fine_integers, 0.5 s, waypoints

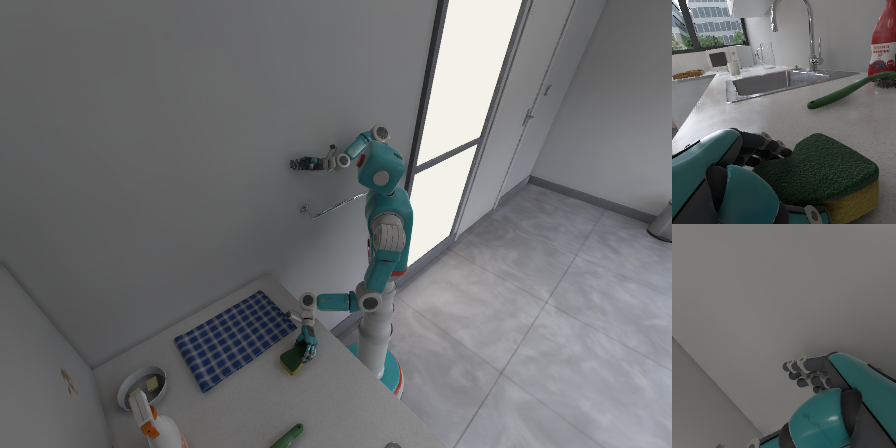R 331 -79 457, 46 88 10, 89 -46 2, 63, tips 10 -8 81, 14 69 82, 3 70 83, -8 70 80, -19 69 68. L 299 363 24, 45 60 -66, 70 -70 -15, 42, tips 12 -3 83, 14 -54 83, 2 -55 83, -8 -56 80, -18 -55 72. Camera 187 877 896, 1 -81 -58, -100 -4 3
33143,-7900,45705,-14519,-9067,-16338,6340,982,-761,8133,1394,6941,8211,259,6984,8272,-829,7005,8029,-1856,6864,6761,29893,36279,2353,-23635,-8813,-9600,4176,1190,-287,8251,1378,-5444,8312,228,-5462,8310,-777,-5582,8026,-1817,-5523,7208

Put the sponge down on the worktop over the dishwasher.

33132,-7690,45705,-14527,-9073,-16330,6340,982,-761,8133,1394,6941,8211,259,6984,8273,-829,7005,8029,-1856,6864,6761,27995,33216,2353,-23657,-8676,-9604,2715,976,-1286,8236,1365,-5074,8292,252,-5098,8176,-773,-5570,8026,-1869,-5425,7229
